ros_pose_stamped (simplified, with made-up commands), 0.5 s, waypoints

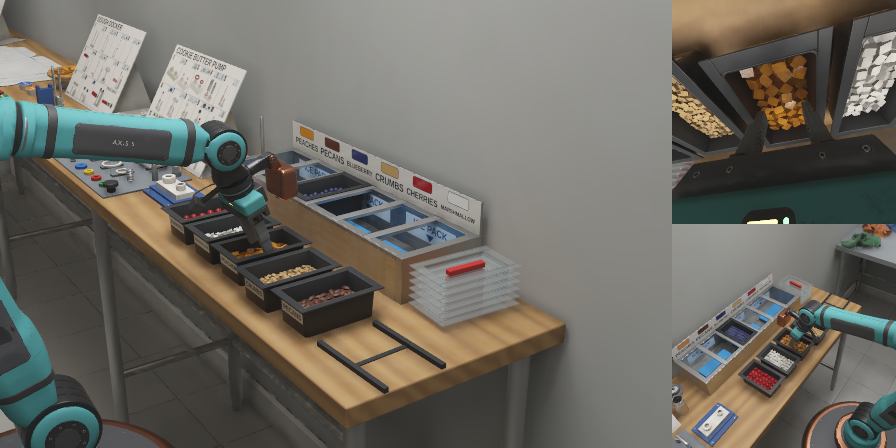R 299 362 67, 17 29 -94, -86 51 0, 48. Camera 1153 -1058 782, -40 83 -38, 90 43 -1
pose: {position: {x: 0.2986, y: 0.3620, z: 0.0671}, orientation: {x: -0.490, y: 0.855, z: 0.085, w: 0.149}}
gripper: {position: 0.0480}

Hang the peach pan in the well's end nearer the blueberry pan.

pose: {position: {x: 0.2981, y: 0.3626, z: 0.0552}, orientation: {x: -0.488, y: 0.855, z: 0.085, w: 0.151}}
gripper: {position: 0.0640}
